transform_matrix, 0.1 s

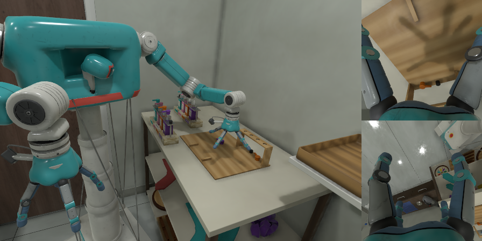R 485 -202 214, 0 0 -100, 0 100 0, 126, tips 0 -73 123, 72 0 123, 0 72 123, -72 0 123. L 424 469 93, 0 -1 -100, -100 -4 0, 126, tips 0 104 100, 102 0 102, 0 -104 100, -104 0 101. Base. Camera 867 -232 542, -68 62 -40, 66 75 4
right matrix: -1.000 0.000 -0.002 0.485 0.000 1.000 0.000 -0.202 0.002 0.000 -1.000 0.214; gripper: 0.126; thumb: 0.000 -0.073 0.123; index: 0.072 0.000 0.123; middle: 0.000 0.072 0.123; ring: -0.072 0.000 0.123
left matrix: 0.044 -0.999 0.002 0.424 -0.999 -0.044 -0.006 0.469 0.006 -0.001 -1.000 0.093; gripper: 0.126; thumb: 0.000 0.104 0.100; index: 0.102 0.000 0.102; middle: 0.000 -0.104 0.100; ring: -0.104 0.000 0.101
base: 0.000 0.000 0.000

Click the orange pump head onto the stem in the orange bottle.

right matrix: -1.000 0.000 -0.001 0.485 0.000 1.000 0.000 -0.202 0.001 0.000 -1.000 0.215
left matrix: -0.069 -0.998 -0.005 0.424 -0.998 0.069 -0.013 0.470 0.013 0.004 -1.000 0.086; thumb: 0.000 0.105 0.099; index: 0.105 0.000 0.099; middle: 0.000 -0.105 0.099; ring: -0.105 0.000 0.099
